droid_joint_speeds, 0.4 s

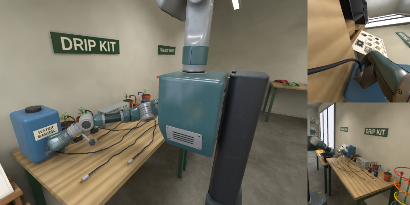R joints 55 7 -68 67 54 -32 -56, 657 184 44, 67 12 -73, -8 99 9, 0, tips 21 39 105, 19 53 105, 7 45 63, -10 43 56, -22 42 51. Torso joints 742. Base. Camera -75 457 513, 48 -82 -31, -86 -51 2

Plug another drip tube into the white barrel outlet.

[-0.08, 0.04, 0.02, 0.19, -0.22, -0.06, 0.19, 0.99, -0.004, -0.038, 0.016, -0.006, 0.038, 0.012, 0.000, 0.000, 0.016, 0.000, -0.003, 0.015, 0.000, -0.003, 0.007, 0.000, 0.001, 0.000, -0.003]
